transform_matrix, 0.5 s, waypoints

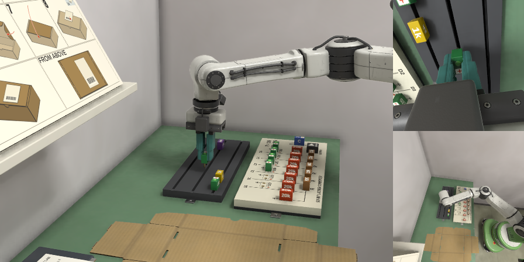R 934 -206 44, 0 0 -100, 100 -2 0, 15. Base. Camera 615 1076 530, 25 -92 -30, -97 -26 0
matrix: 0.023 1.000 0.005 0.934 1.000 -0.023 -0.003 -0.206 -0.003 0.005 -1.000 0.044; gripper: 0.015
base: 0.000 0.000 0.000

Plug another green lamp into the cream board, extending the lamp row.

matrix: 0.709 0.705 0.002 0.894 0.705 -0.709 -0.004 -0.206 -0.001 0.004 -1.000 0.069; gripper: 0.000
